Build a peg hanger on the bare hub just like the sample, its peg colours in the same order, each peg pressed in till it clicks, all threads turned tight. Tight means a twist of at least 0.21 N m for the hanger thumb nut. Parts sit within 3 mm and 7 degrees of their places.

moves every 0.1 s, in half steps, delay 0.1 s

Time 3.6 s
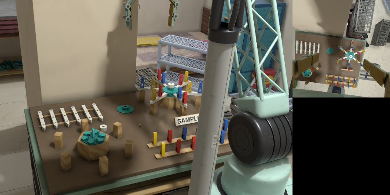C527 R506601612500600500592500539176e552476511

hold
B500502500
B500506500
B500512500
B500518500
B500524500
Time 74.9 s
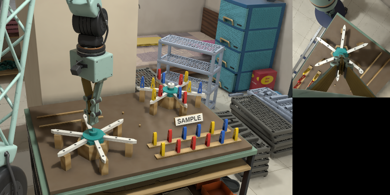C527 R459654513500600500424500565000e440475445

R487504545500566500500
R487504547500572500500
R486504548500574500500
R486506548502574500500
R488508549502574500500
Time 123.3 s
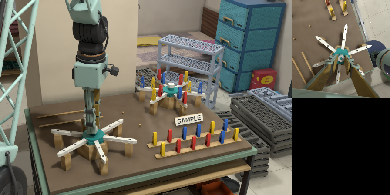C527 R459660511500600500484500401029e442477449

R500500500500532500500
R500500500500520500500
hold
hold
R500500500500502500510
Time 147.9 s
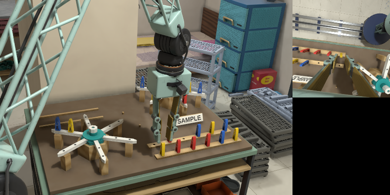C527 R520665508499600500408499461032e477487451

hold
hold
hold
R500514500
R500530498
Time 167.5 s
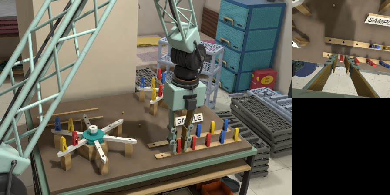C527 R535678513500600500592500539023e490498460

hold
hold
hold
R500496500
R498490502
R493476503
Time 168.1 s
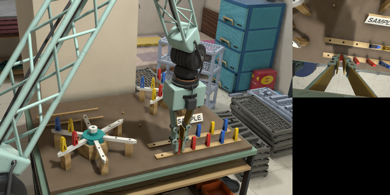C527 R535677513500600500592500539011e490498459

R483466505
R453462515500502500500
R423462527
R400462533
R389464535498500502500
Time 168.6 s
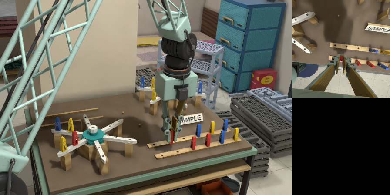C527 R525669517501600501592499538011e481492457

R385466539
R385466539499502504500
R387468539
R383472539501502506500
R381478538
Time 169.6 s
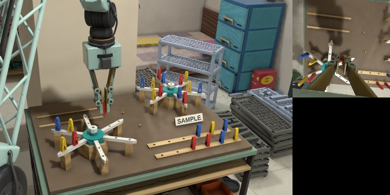C527 R459655538502600500593498536011e439483461

R440514521
R468520513
R489518506501502504500
R498514502
hold
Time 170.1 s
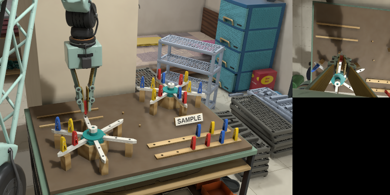C527 R447659542500600500594500535011e436485466

hold
hold
R500502500
R500506500
R500510500
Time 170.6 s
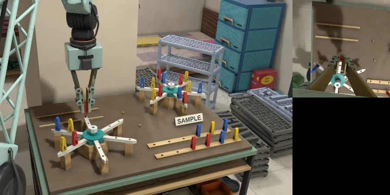C527 R447659542500600500594500535011e436485466

R500512500
R500510500
R500510500
R500510500
R500510500
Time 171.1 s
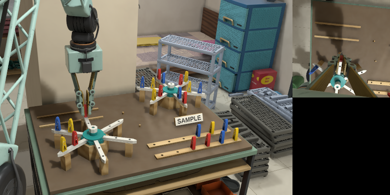C527 R447662542500600500594500535011e436487468

R500508500
R500510500
hold
hold
R500500500
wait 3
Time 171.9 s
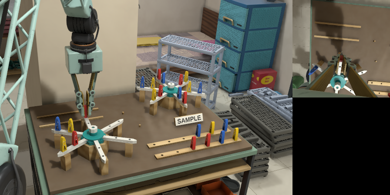C527 R447663542500600500594500535011e436487468

hold
hold
hold
hold
R500500500500500500521
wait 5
R500498500
R500486500
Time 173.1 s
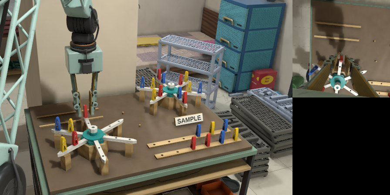C527 R447663542500600500594500535032e436487468

R500468500
R502444500500498500500
R512432500
R543448499
R573474499
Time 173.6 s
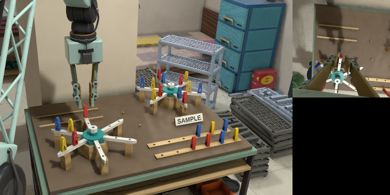C527 R449650542500600501593500536032e437481459

R599500501
R611510499
R617518500
R617518500500498498500
R618518498
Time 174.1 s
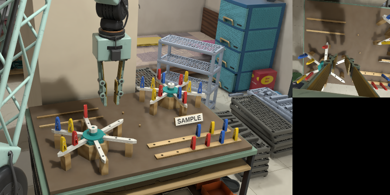C527 R477651542498600500593502536032e453485461

R618520498
R618520498
R617520500501498494500
R617518500
R616518498
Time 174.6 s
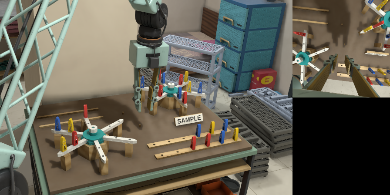C527 R509655542498600500593502538032e471493465

R618520498
R617520500
R617520500501498496500
R613518499
R599520499
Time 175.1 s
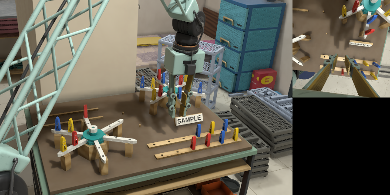C527 R541660542497600500592502538032e490503468

R579520500
R551520500501500494500
R526518500
R512512502
R504508501
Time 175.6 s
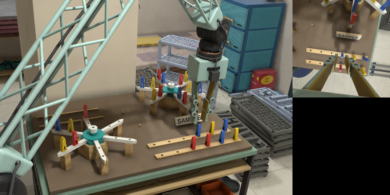C527 R556665542498600500592502539032e497509469

hold
hold
hold
R500514500
R500530500
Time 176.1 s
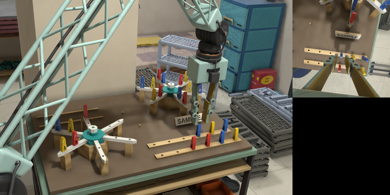C527 R556666542500600500592500539032e497509469

R500544502
R500548502
R500538500
R500524498500498500500
R500512500
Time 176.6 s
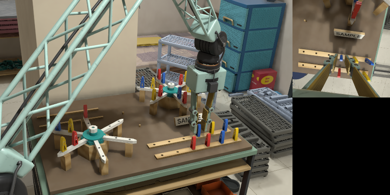C527 R556676542500600500592500539032e500514473

R500508502500500500468
R500502500
hold
hold
hold
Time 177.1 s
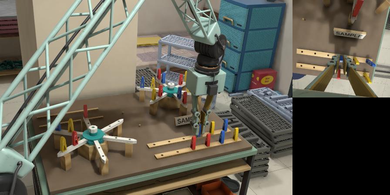C527 R556678542500600500592501539011e501515474

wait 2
R500496500
R498490500
R492478499
R480470499
R450464494
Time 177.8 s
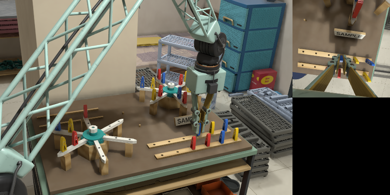C527 R556675542500600500592500539011e499514473

R418466491
R392468489498502500500
R382470490
R378472489
R379472487
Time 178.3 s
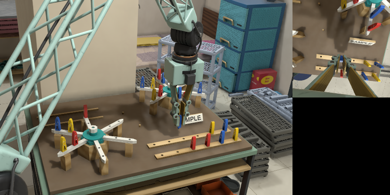C527 R533667539502600501592498538011e484501468

R379472487
R379472487499502506500
R378476489
R379478487497502506500
R376480489
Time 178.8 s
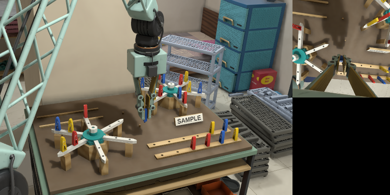C527 R500659536502600501593498537011e463489462

R376484489
R374488489
R377492487499502504500
R388496489
R406502492
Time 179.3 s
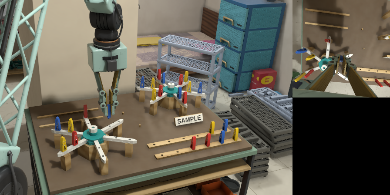C527 R467655532502600501593498536011e444481457

R438514494
R466520497
R488520500
R498510502
R502504502
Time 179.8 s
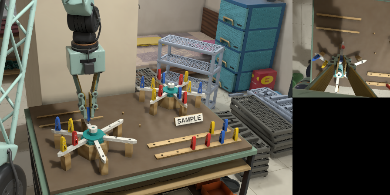C527 R452659530501600500593499536011e438481458

R500502500
hold
hold
hold
R500504500
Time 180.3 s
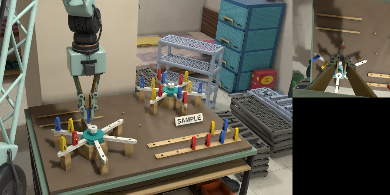C527 R452659531500600500593500536011e438482459

R500510502
R500512502
R500510500
R500510498
R500510500
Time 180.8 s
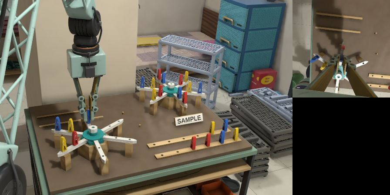C527 R452662531500600500593500536011e438483461

R500510500
R500510500
hold
hold
R500500500
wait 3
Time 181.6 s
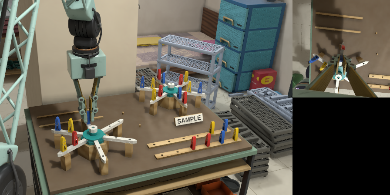C527 R452662531500600500593500536011e438483461

R500502500500500500521
hold
hold
R500498500
R500494500
R500482500
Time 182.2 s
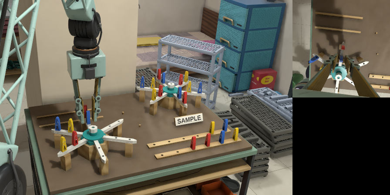C527 R452663531500600500593500536032e438483461

R500464500
R504440501
R519436497
R550454492
R580482490498500502500
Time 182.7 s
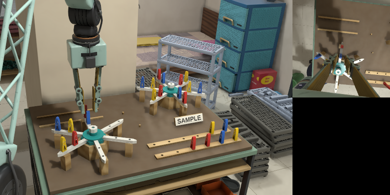C527 R453651530501600501593499536032e438478453

R605502490
R615514487
R618520484498498498500
R618520484
R618522486
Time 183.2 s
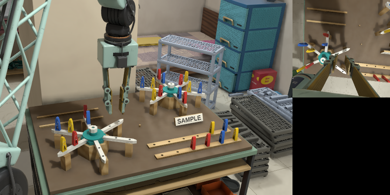C527 R480651527498600500593502537032e452480452

R618522486
R618522486501498494500
R618522486
R618522486
R618522486
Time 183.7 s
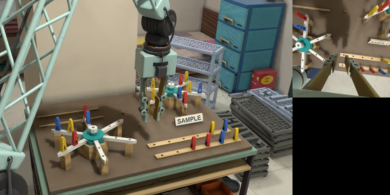C527 R512656524498600500593502538032e470486455

R618522484499498496500
R611522487
R597522489
R575520489
R549520495
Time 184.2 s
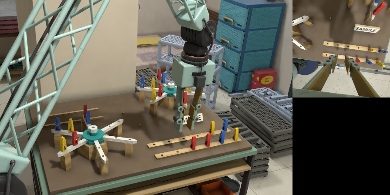C527 R542662520497600500592503539032e489495456

R525520498
R508514499
R502508498
hold
hold
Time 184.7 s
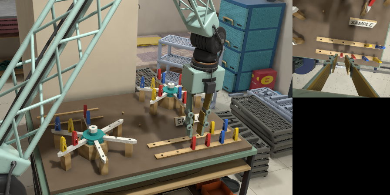C527 R549666519499600500592501539032e493498457

R500500502
hold
hold
R500514500
R500530500
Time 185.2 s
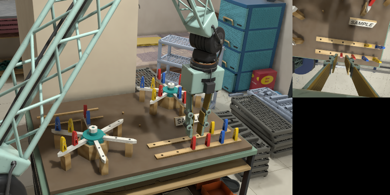C527 R549666520500600500592500539032e493498457

R500544500
R498546500
R500538502
R500524500
R500514500
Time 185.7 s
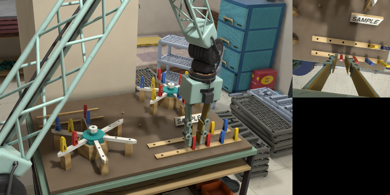C527 R549676520500600499592501539032e497504462

R500508500502498498468
hold
R500500500500500500500
R500500500
hold
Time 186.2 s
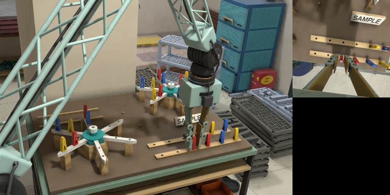C527 R549678520500600500592500539018e497504462

hold
hold
R500496500
R500490500
R494480497
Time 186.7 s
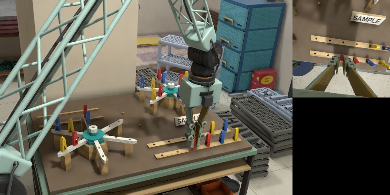C527 R549677520500600500592500539011e497504462

R485470494
R458466481
R432466467
R410470456
R398472450
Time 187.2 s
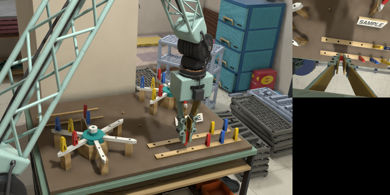C527 R538669514501600501592498539011e490496457

R393474449497502504500
R395474447
R395476447
R393476447
R393476449
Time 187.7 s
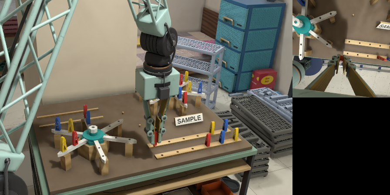C527 R509662500502600501592498538011e471482446

R393478449
R393478447
R396478450497502506500
R406484453
R421494461
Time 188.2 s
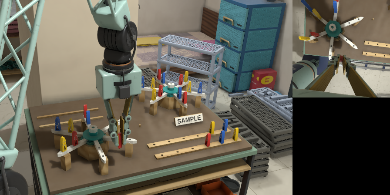C527 R481656486503600501593497537011e452472432

R449508476
R474518488
R491518495
R498510498
R502504500
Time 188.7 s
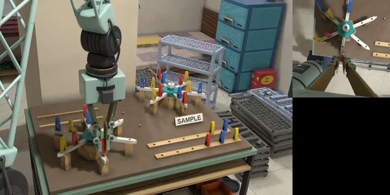C527 R471659481500600500593500537011e447470431

hold
hold
hold
R500504500
R500508500
R500512502
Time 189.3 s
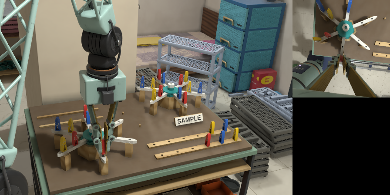C527 R471659481500600500593500537011e448471431

R500512502
R500510500
R500510498
R500510500
R500510500
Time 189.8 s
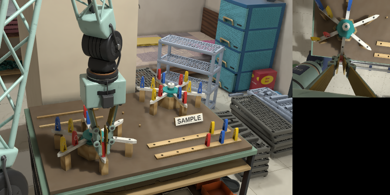C527 R471663481500600500593500537011e449472435

R500500500
hold
hold
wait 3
R500500500500500500521
hold
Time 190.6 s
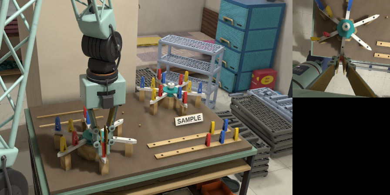C527 R471663481500600500593500537011e449472435

hold
hold
hold
hold
R500492500
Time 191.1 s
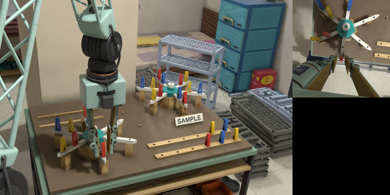C527 R471663481500600500593500537032e449472435

R500474500
R504452501
R508436503
R526440512
R559466527
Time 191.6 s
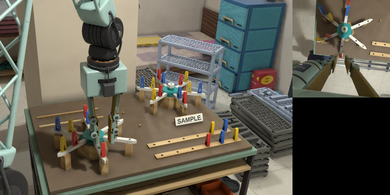C527 R472651482500600501593500537032e445468425

R589494542
R606512549
R611516552
R613518552
R611518552
